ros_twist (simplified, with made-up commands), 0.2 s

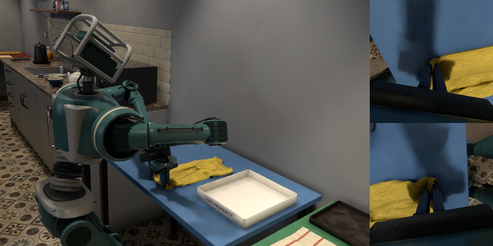R 318 -98 816, 12 0 -99, -99 3 -12, 8. L 330 17 816, 11 -5 -99, 91 -40 12, 7. Base. Camera -407 -1133 1507, 59 75 -31, 79 -60 5

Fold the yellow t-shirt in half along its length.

right_twist: {linear: {x: 0.015, y: 0.001, z: -0.002}, angular: {x: 0.01, y: 0.03, z: -0.01}}
right_gripper: {position: 0.003}
left_twist: {linear: {x: 0.011, y: -0.002, z: -0.003}, angular: {x: 0.03, y: 0.04, z: 0.00}}
left_gripper: {position: 0.002}
cmd_vel: {linear: {x: 0.000, y: 0.000}, angular: {z: 0.00}}
